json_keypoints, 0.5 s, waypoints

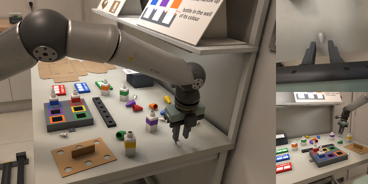R 687 -152 44, 12 21 -97, 99 -3 12, 26. Base. Camera 292 -695 465, 37 84 -39, 92 -38 5
{"arm": {"points": [672.4, -177.0, 160.8, 664.4, -151.5, 41.6, 709.7, -152.9, 47.1]}, "base": [0.0, 0.0, 0.000]}

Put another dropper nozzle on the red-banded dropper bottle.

{"arm": {"points": [674.8, -174.2, 134.1, 666.7, -148.7, 14.9, 712.0, -150.1, 20.3]}}
